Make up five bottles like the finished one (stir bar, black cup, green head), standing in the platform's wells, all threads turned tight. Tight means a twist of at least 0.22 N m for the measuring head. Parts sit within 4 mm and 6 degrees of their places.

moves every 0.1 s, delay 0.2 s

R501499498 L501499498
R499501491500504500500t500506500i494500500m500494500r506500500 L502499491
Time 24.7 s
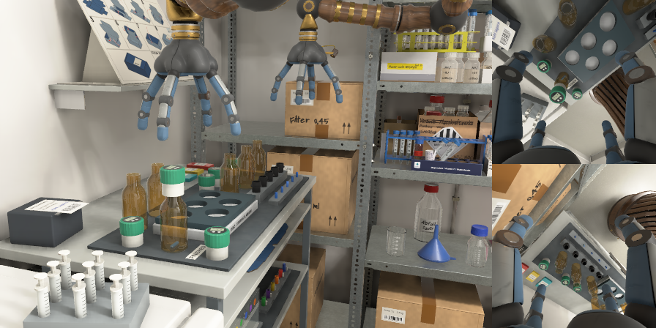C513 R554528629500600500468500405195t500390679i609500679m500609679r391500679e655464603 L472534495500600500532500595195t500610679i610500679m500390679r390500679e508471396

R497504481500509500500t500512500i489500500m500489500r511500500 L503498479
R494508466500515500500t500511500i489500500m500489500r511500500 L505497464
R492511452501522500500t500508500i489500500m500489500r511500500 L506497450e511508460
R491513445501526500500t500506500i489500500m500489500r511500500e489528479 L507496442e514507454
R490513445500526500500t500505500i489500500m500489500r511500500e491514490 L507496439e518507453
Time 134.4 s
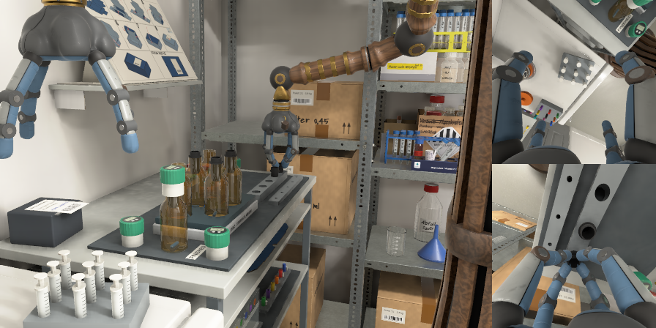C513 R534583629500600500427500568020t500480678i520500678m500520678r480500678e628481595 L439527416500600500550500586195t500610679i610500679m500390679r390500679e502463333

R501477499t500507497i490499495m500491496r509500495e504492508
R497468494m500490495r511500494e504490509
R492464487t500508496i488500494m500489495r512500494e501491508
R487459480i487500493m500488494r513500493e497492508
R482456473499499500500e492494508
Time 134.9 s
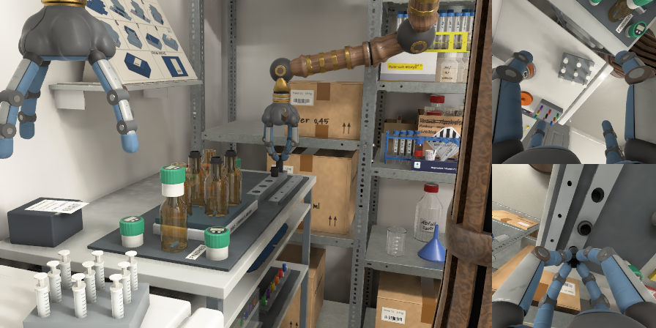C513 R533573627500600501427499568019t500481678i520500678m500520678r480500678e631478598 L440527416500600500550500586195t500610679i610500679m500390679r390500679e502463333

R478457468e486495508
R475461464500498499500e481496508
R473466460e475498506
R471470458499498500500e471500504
R470476456499497500500e467501502
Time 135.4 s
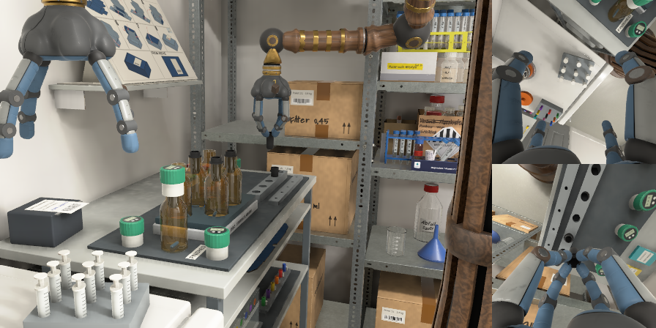C513 R521551611500600501425499566019t500481678i519500678m500519678r481500678e624475602 L439527416500600500550500586195t500610679i610500679m500390679r390500679e502464333

R469481454500497500500e463502501
R468486453500497500500e461503498
R468490453499497500500e459504496
R468491452499496500500e457503494
R468492452500496501500e456503491
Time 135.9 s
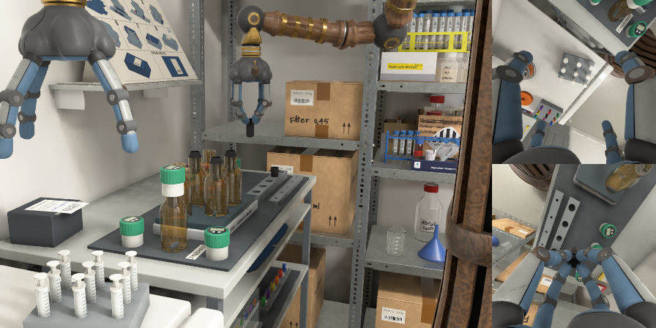C513 R504540586500600501422500563019t500481678i519500678m500520678r481500678e605477601 L439527416500600500550500586195t500610679i610500679m500390679r390500679e502464333

R469494452500497501500e456503489
R471497451e457503486
R474502452500498501500e461503484
R478507456500498501500e466504482
R485509466e476505485
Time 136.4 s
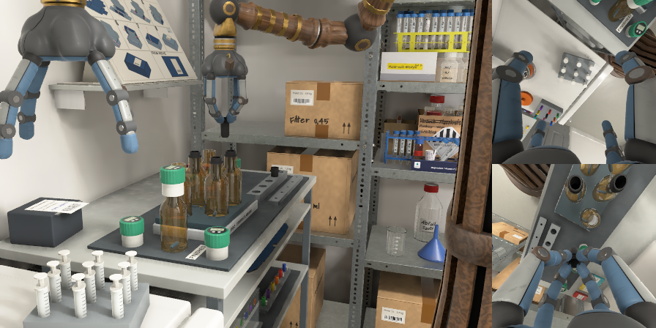C513 R488537562501600501419500559019t500481678i519500678m500520678r481500678e586478596 L439527416500600500550500586195t500610679i610500679m500390679r390500679e502464333

R492507478
R498503490499499501500
R501501497
Rt500509495i488499494m500489494r512499493
hold
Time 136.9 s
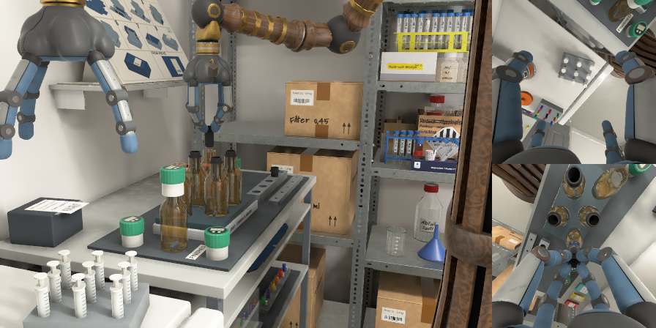C513 R480541546500600501418500557019t500481678i519500678m500520678r481500678e574480590 L439527416500600500550500586195t500610679i610500679m500390679r390500679e502464333

hold
hold
hold
hold
R502499502
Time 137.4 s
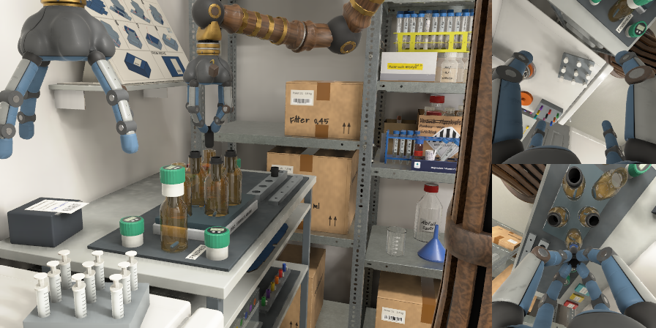C513 R480541546500600500418500557019t500481678i519500678m500520678r481500678e574480590 L439527416500600500550500586195t500610679i610500679m500390679r390500679e502464333

hold
hold
hold
R502507501
R502515501
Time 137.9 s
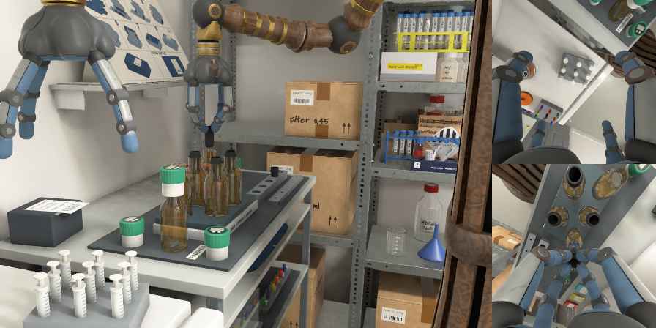C513 R480541546500600500418500557019t500481678i519500678m500520678r481500678e575480590 L439527416500600500550500586195t500610679i610500679m500390679r390500679e502464333

R502520501
R502521501t500507496i491499495m500492496r509499495
R502519500t500502499i497500499m500497499r503500499
R502514500t500499500i501500500m500501500r499500500e499501498
R502509501t500499500i501500500m500501500r499500500
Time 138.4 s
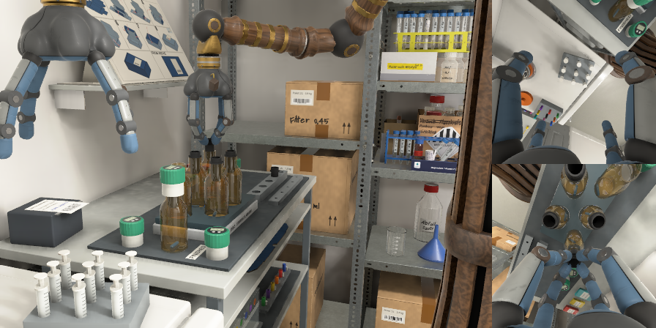C513 R480551546500600500418500557020t500480678i520500678m500520678r480500678e576483587 L439527416500600500550500586195t500610679i610500679m500390679r390500679e502464333

R502505501t500498500i502500500m500502500r498500500
Rt500498500i502500500m500502500r498500500
Rt500496500i504500500m500504500r496500500
R501500500
Rt500499500i503500500m500502500r498500500
